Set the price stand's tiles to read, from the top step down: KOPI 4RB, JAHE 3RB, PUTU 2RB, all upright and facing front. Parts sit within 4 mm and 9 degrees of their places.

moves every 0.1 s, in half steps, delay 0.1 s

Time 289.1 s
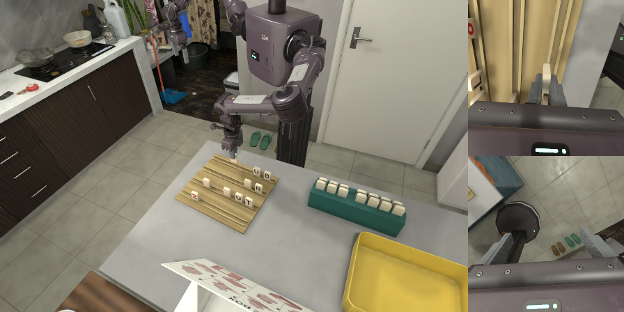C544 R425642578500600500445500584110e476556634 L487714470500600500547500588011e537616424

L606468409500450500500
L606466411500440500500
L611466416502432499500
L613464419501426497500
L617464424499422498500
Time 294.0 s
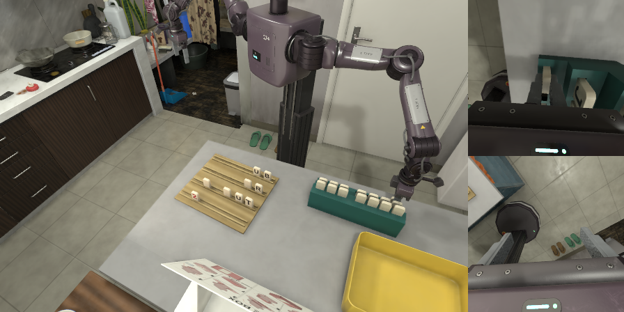C544 R426641578500600500445500584110e475556633 L645725408500600501452500412011e637608465

hold
L501500502500500500517
hold
hold
hold
hold
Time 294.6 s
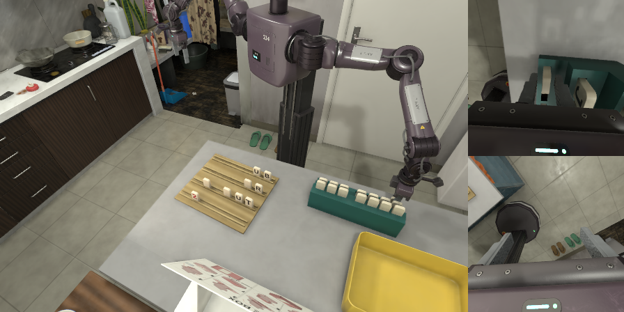C544 R426641578500600500445500584110e475556633 L645726408500600501452500412028e636608465

hold
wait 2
L499480503
L499460503
L502448504
L495444504e510476526
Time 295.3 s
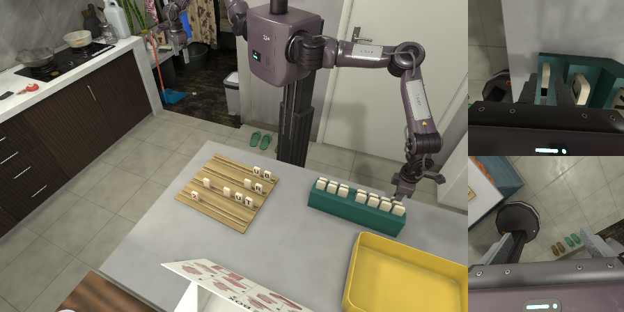C544 R426641578500600500445500584110e475556633 L645720408500600500452500412028e637606466

L475442507498504501500
L451442509498510501500
L416448514500526500500
L385456522500546500500
L369464527500568500500e496474502
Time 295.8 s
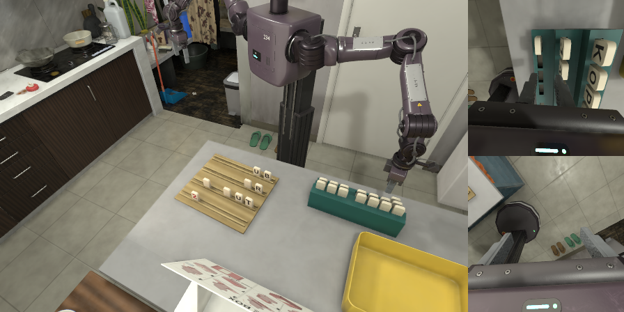C544 R426641578500600500445500584110e475556633 L630705410500600500440499420028e639598473

L367470531500584500500e491478486
L367476533500592500500e492486477
L368480539501596502500e485492463
L370484543501596502500e480496452
L371490544500596500500e477506440
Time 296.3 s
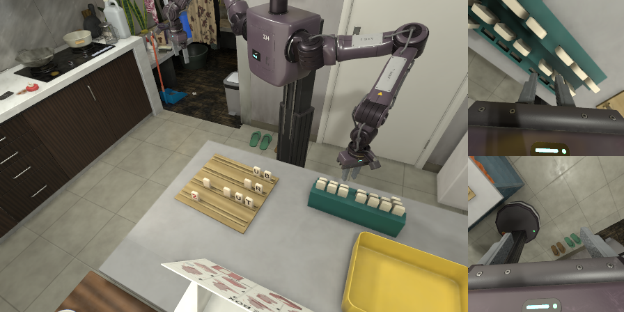C544 R425641578500600500445500584110e475556633 L593698419500600500400500491028e636592469

L372496548500596500500e468516427
L371504551501594502500e458524414
L375514553501594502500e442534403
L377520557500596500500e419542392
L376528562500596500500e399556392
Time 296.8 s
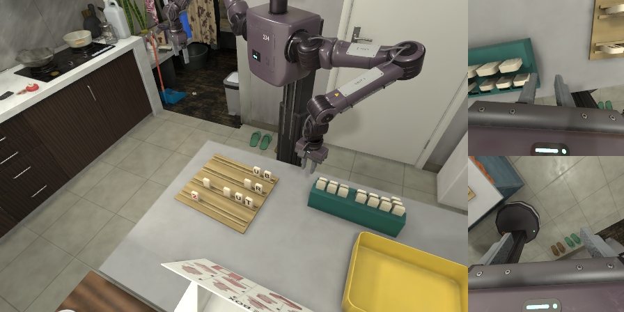C544 R425641578500600500445500584110e475556633 L561699431500600500426500568028e626597447

L377534563501594502500
L383538565500596500500
L388538567500594500500
L401538563501586502500e364554459
L420536555501574502500e384542479
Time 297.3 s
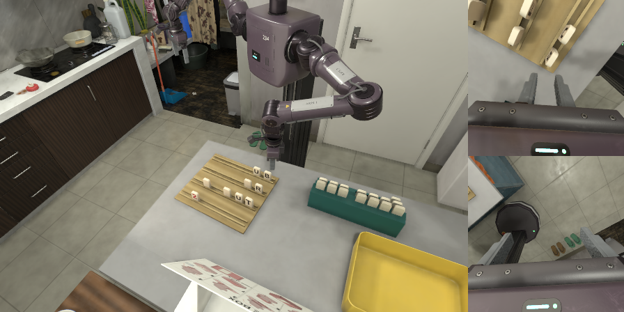C544 R425641578500600500445500584110e475556633 L525710450500600500518500598028e592615422

L440532541499554503500
L461530531501536502500
L479520516500518500500
L492512506
L499506503
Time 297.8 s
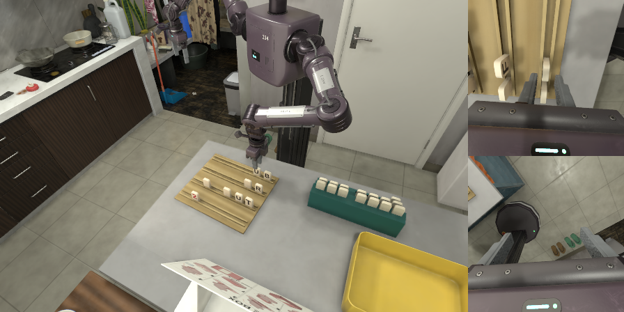C544 R425641578500600500445500584110e475556634 L512717458500600500553500585028e571624419

hold
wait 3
L504500498
hold
hold
hold
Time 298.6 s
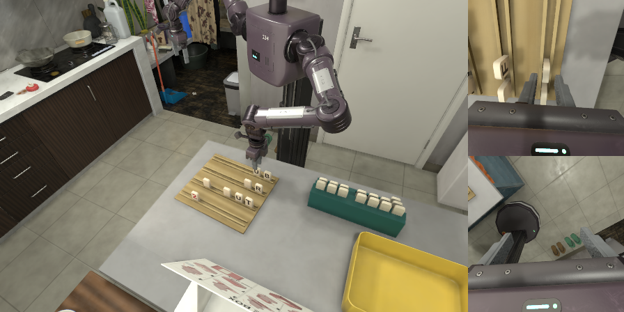C544 R425641578500600500445500584110e475556634 L513718458500600500553500585028e570624420

L502510499
L502522499
L501530502
L501530502501500502472
L501524502
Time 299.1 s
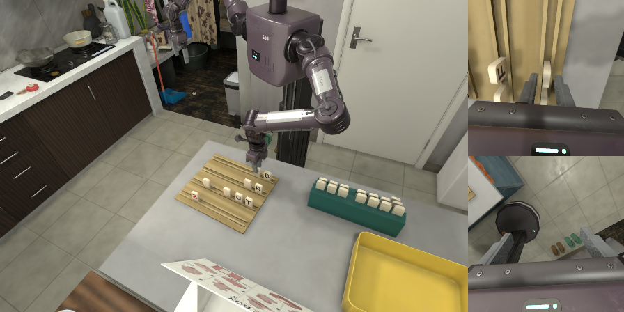C544 R425641578500600500445500584110e475556634 L513723458500600500553500585028e570626420

L502514499
L503506501
hold
hold
hold
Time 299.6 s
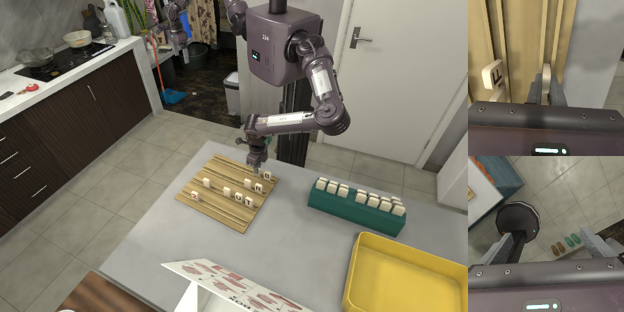C544 R425641578500600500445500584110e475556634 L513726458500600500553500585011e570627420

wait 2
L501478502
L503456501
L505444496
L511438490
L526436479499498498500
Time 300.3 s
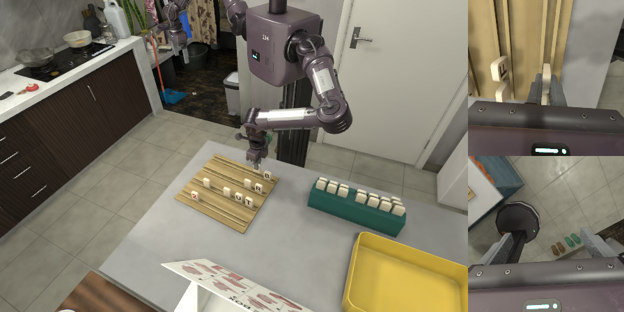C544 R425641578500600500445500584110e475556634 L513719458499600500553500585011e571624420

L540440464499492498500
L559444446500480500500
L579450433500466500500
L594454428500446500500
L602458426500430500500
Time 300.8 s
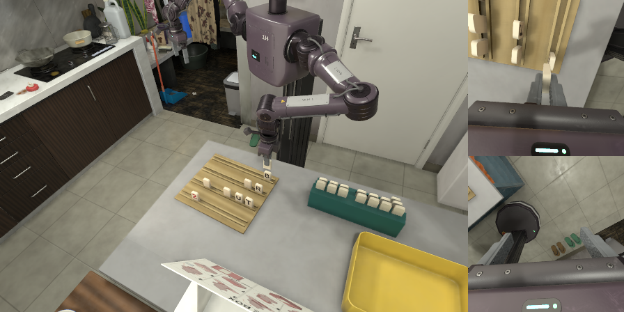C544 R425641578500600500445500584110e475556634 L526703446500600500539500592011e592613422

L608462428500420500500
L611466431500412500500e605460584
L615472438500408500500e587458588
L618476445500408500500e566446586
L623480452499410498500e549442581
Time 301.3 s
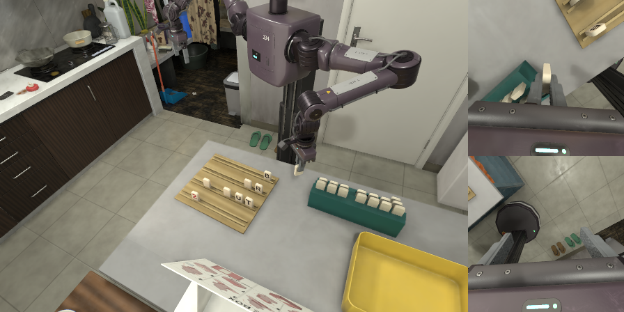C544 R426641578500600500445500584110e475556633 L552694428499600500472499596011e623600443

L623486456499410498500e540460576
L626494464500410500500e534476573
L627500470500410500500e528486566
L628506476499410498500e522494556
L628514482499410498500e518502549
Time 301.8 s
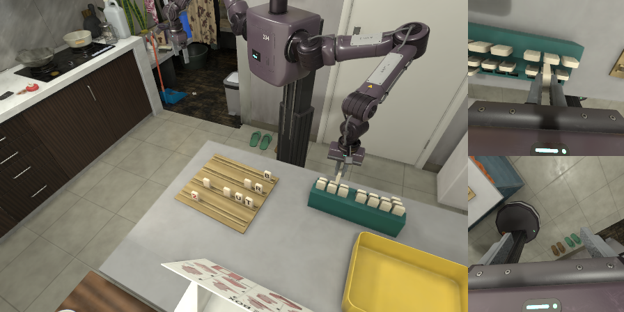C544 R425641578500600500445500584110e475556633 L589690415499600500405499531011e634590465

L623522489500410500500e514506540
L617528496500410500500e512516532
L604538500499412498500e511526524
L589550503499416498500e510536511
L571560505500426500500
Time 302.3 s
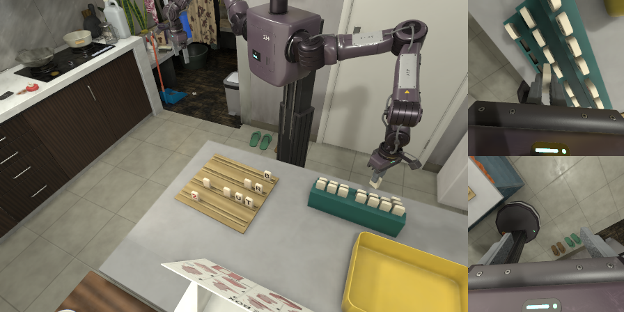C544 R426641578500600500445500584110e475556633 L622698412499600500415499448011e638593475

L553566504500438500500
L536568506499458498500
L521562503499476498500
L510548502500488500500e499530489
L503532503e498522492
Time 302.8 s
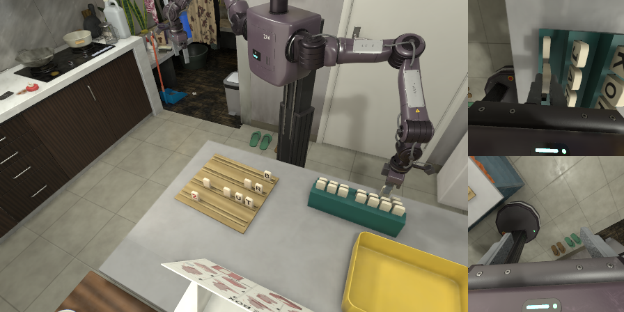C544 R426641578500600500445500584110e475556633 L635714413500600500450500414011e639603473

L501516502e500512496
hold
hold
hold
hold
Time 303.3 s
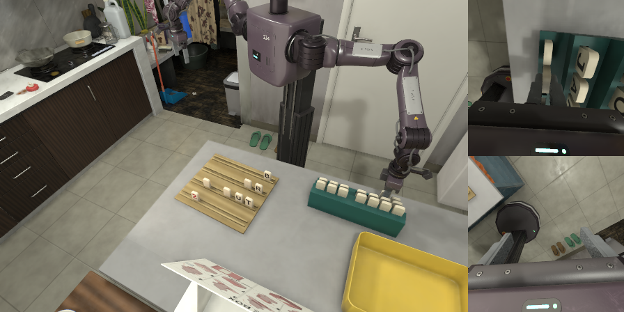C544 R426641578500600500445500584110e475556633 L636720413499600500452500412011e639607472

hold
L498498505
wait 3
L501500502
L500504500
L498508501
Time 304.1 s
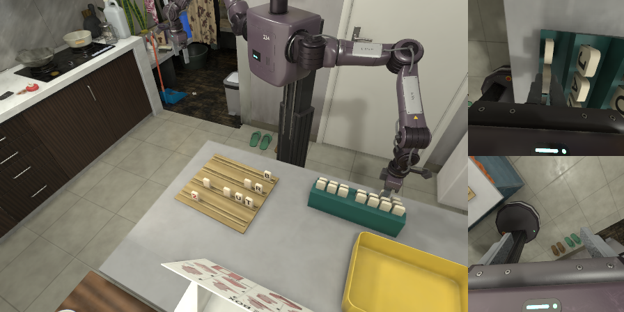C544 R426641578500600500445500584110e475556633 L636720413499600500452500412011e639606472

L499510503
L501510502
L501510502
L501510502
L499508503
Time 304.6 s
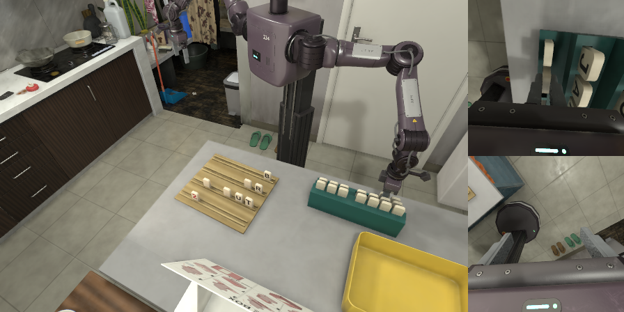C544 R426641578500600500445500584110e475556633 L635723413499600500452500412011e639608471

L499508503
hold
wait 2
L501500502500500500517
hold
L501498502
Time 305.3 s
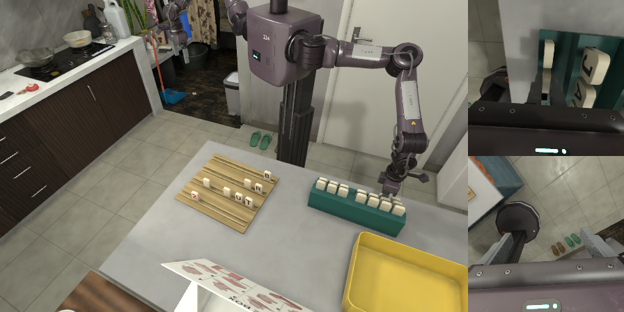C544 R426641578500600500445500584110e475556633 L635725413499600500452500412011e638609470

hold
hold
hold
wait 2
L501486502
L501472502
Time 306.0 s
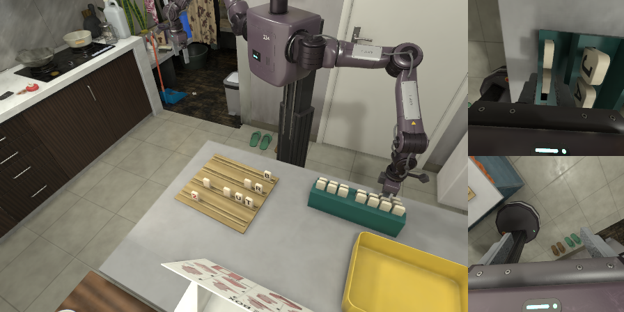C544 R426641578500600500445500584110e475556633 L635725413499600500452500412028e638609470

L499460503
L497454503
L494450505500504500500e505480520
L481448507500510500500
L449448513500526500500
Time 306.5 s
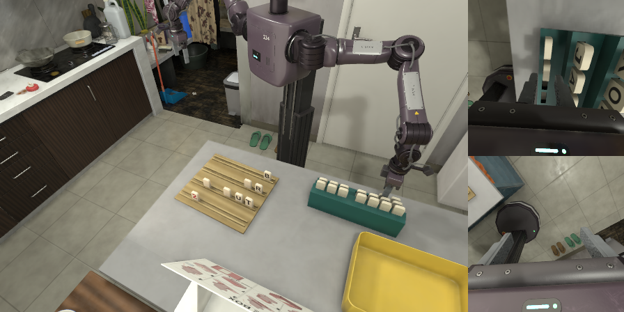C544 R426641578500600500445500584110e475556633 L635715413499600500451500413028e639603474

L415450522500546500500
L386456526500568500500e498470501
L371460527500584500500e492476484
L363466524500592500500e489484466
L364472521500594500500e482494447
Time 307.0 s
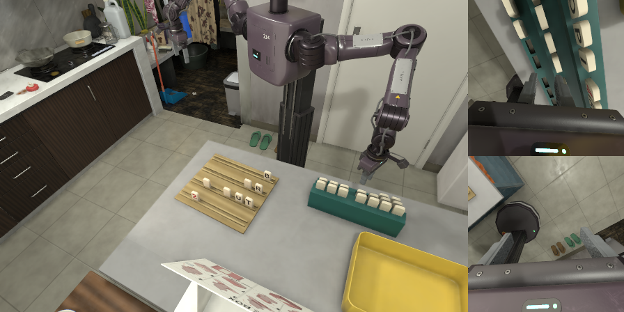C544 R426641578500600500445500584110e475556633 L610702418500600500415500448028e639595475

L366480516501596502500e476502429
L365488512501596502500e466512412
L363496508500596500500e453522398
L364504506500596500500e436530391
L365514503501596502500e418538390
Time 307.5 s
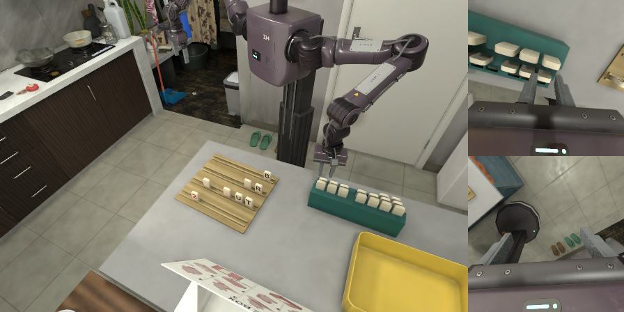C544 R426641578500600500445500584110e475556633 L572697422500600500407500537028e630597454

L365520499501594502500e403544395
L363528495498594501500
L364534492498596501500
L367538489501596502500
L371538487501594502500
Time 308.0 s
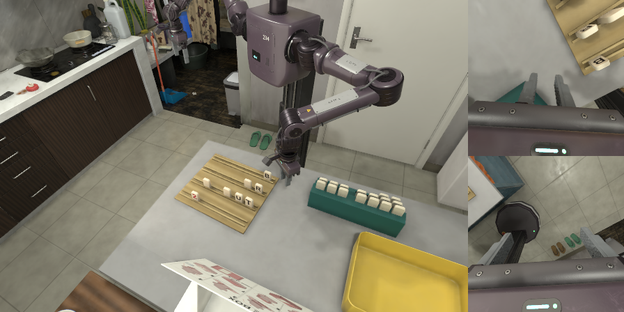C544 R425641578500600500445500584110e475556633 L534704421500600500473500596028e602609426

L385536485498588501500e384534468
L403534485498578501500e394524481
L431532488498556501500
L455528494499534503500
L476520496499516503500
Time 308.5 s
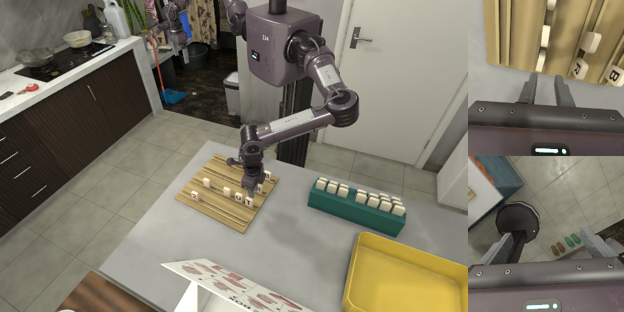C544 R425641578500600500445500584110e476556634 L505715416500600500546500589028e573618419

L492512497500506500500
L500506500
hold
hold
hold
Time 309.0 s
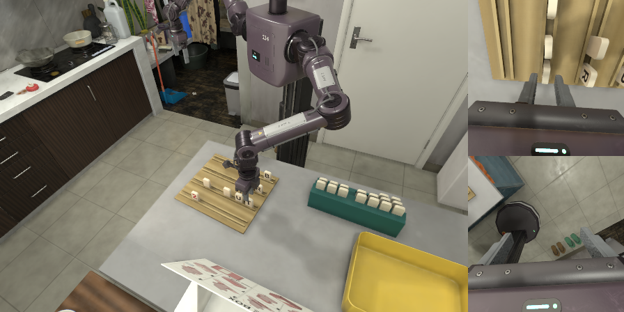C544 R425641578500600500445500584110e476556634 L501718416500600500553500585028e569620419

hold
hold
L502498499
hold
L503498501
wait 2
L503510501500502500500
L504522500500504500500
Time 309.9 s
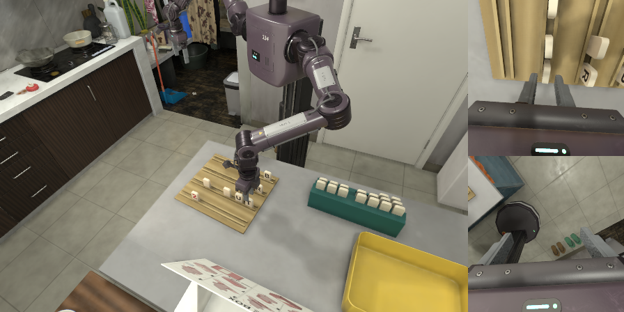C544 R425641578500600500445500584110e476556634 L501718416500600500553500585028e569620419

L504530500500504500500
L503530501500502500472
L501524502
L500514500
L503506501
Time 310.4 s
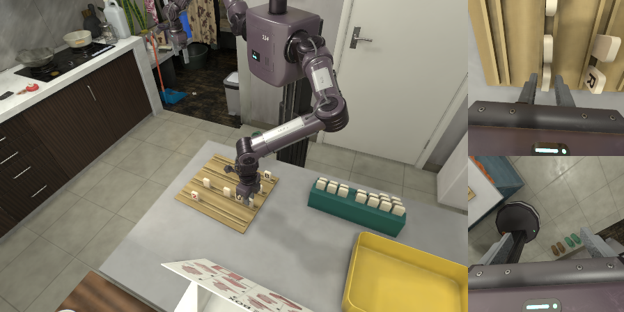C544 R425641578500600500445500584110e476556634 L502725416500600500555500584028e568622419

hold
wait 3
L501500502
hold
hold
L503484501
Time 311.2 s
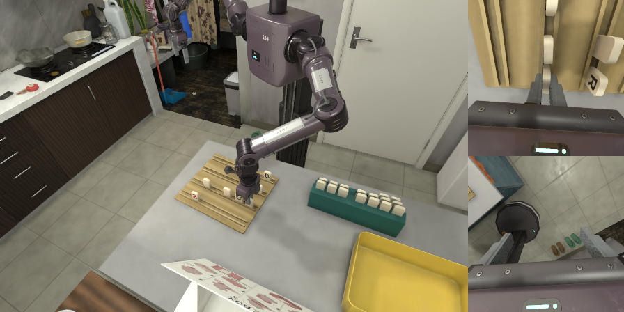C544 R425641578500600500445500584110e476556634 L502726416500600500555500584011e568623419

L503468501
L503456501
L509454505
L529454515500494500500
L556456525500484500500
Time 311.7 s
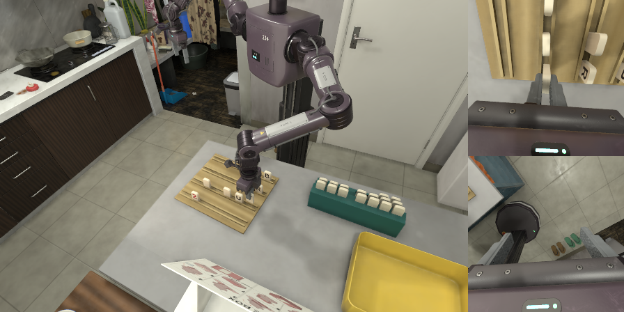C544 R425641578500600500445500584110e476556634 L503717416500600500555500584011e571620419

L587458537500462500500
L616460546500438500500
L631462545500416500500
L633464540501402502500
L634468533503398501500
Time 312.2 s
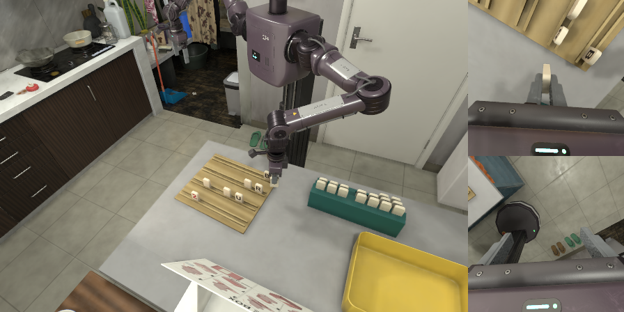C544 R426641578500600500445500584110e476556634 L531706427499600499502501600011e597612424

L635468526502396499500e615448588
L637470516502396499500e610454610
L637474509502398499500e597456623
L640480503502398499500e578456629
L641484494500398500500e557462628
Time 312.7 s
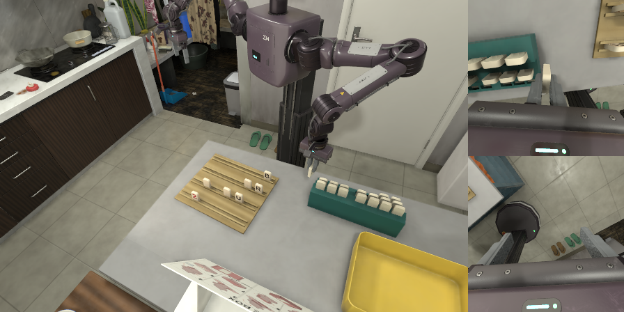C544 R426641578500600500445500584110e475556633 L569698431499600500418499557011e629597451

L638494484499396498500e541476613
L635504477499396498500e525490588
L632520470500398500500e514504559
L627536465502400499500e511518533
L611550464502402499500e507534506
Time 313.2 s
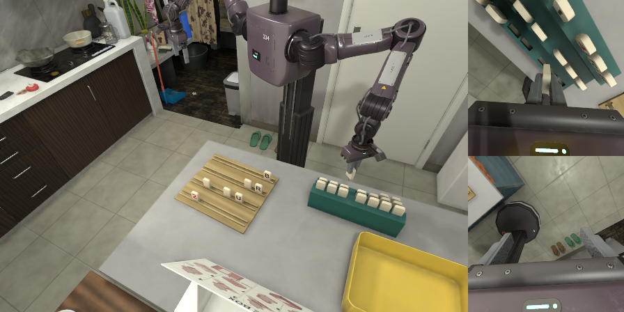C544 R425641578500600500445500584110e475556633 L606700426499600500407499462011e639592479

L595560467499408498500e502532486
L568566475499428498500e495514465
L545562483499452498500e490506454
L524548491499476498500e491508467
L511532495
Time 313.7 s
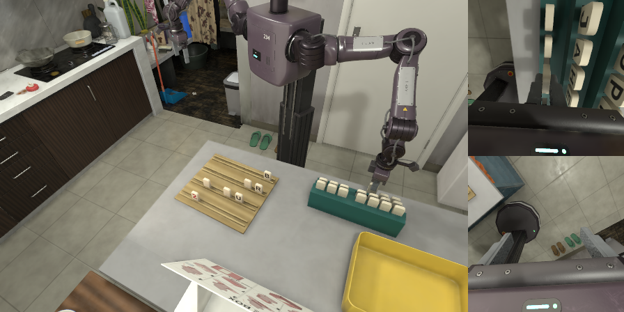C544 R426641578500600500445500584110e475556633 L626717418500600501451500413011e639598474

L504516500
L501502502498500501500
hold
hold
hold
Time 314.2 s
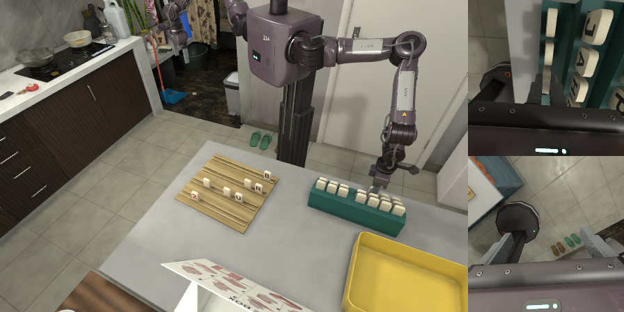C544 R426641578500600500445500584110e475556633 L627720418499600500453500412011e638600472

hold
L499500503
hold
L499498503
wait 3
L501502502
L501506502
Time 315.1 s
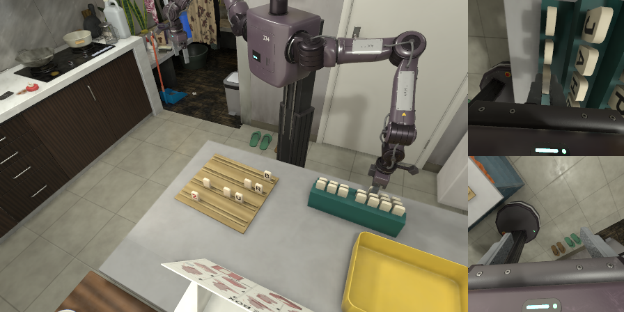C544 R426641578500600500445500584110e475556633 L626720418499600500452500412011e638600472

L501508502
L501510502
L501510502
L500510500
L500508500
